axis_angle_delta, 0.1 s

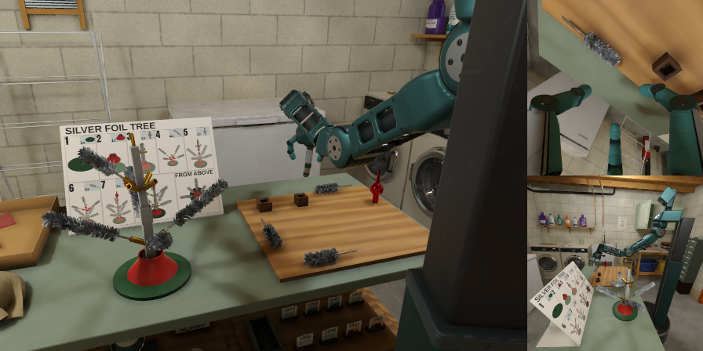R 673 216 125, 38 7 -92, -47 87 -13, 81, tips 0 -48 153, 43 25 153, -42 24 153. Base. Camera -461 260 526, 93 8 -37, 8 -100 1

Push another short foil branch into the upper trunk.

position: 0.8 -3.9 1.8; rotation: -0.75 0.27 0.61 19.2; gripper: 8.1; thumb: 0.0 0.0 0.0; index: 0.0 0.0 0.0; middle: 0.0 0.0 0.0
base: 0.0 0.0 0.0
